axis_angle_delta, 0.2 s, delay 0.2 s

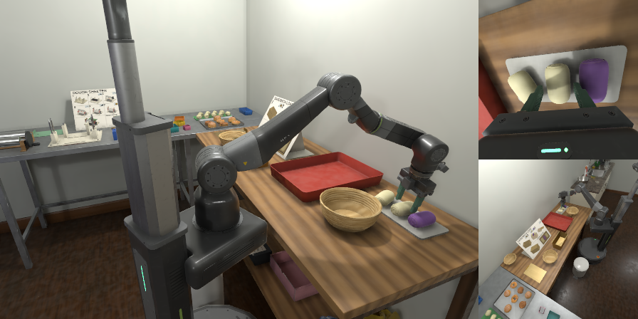R 621 -394 56, 8 15 -98, -45 -88 -17, 61. Base. Camera -434 -629 615, 63 67 -39, 72 -69 -1

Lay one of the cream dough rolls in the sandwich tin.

position: 0.2 0.4 -2.2; rotation: 0.92 0.34 0.21 0.2
